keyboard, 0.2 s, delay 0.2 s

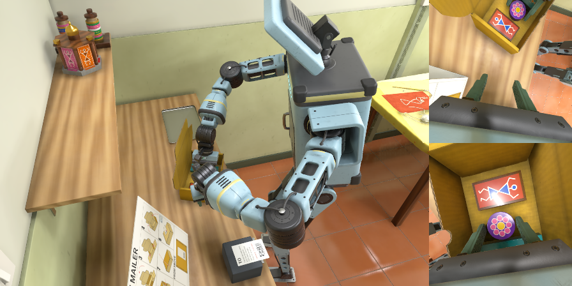R -46 1072 949, -4 95 -31, -99 1 15, 65. L -24 952 719, 3 96 26, 97 -9 22, 55. Base. Camera 1095, 0 67 74, 100 0 0

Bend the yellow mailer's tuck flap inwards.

R> d2 r30 w4 L> a1 w2
